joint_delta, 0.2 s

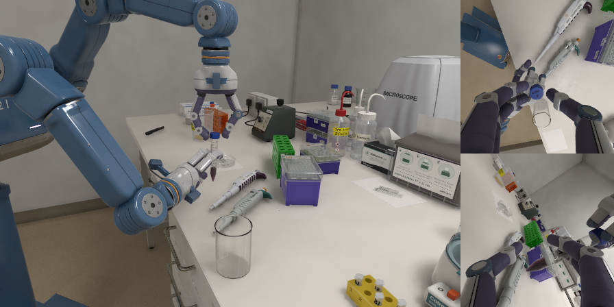R joints 110 -16 73 109 -83 -118, 622 129 1031, 9 100 0, 47 -4 88, 47, tips 0 -32 146, 12 23 145, -12 40 147. L joints 136 -12 58 9 -77 -148, 647 121 1123, -2 0 -100, 90 44 -1, 28, tips 0 23 145, 12 -21 146, -12 -22 147. Torso joints 740. Camera 919 -488 1311, -34 88 -34, 93 36 1

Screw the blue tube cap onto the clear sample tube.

R499500499500500500499t500500500i500542498m500456486 L500500498500495752501i500500500m500499500
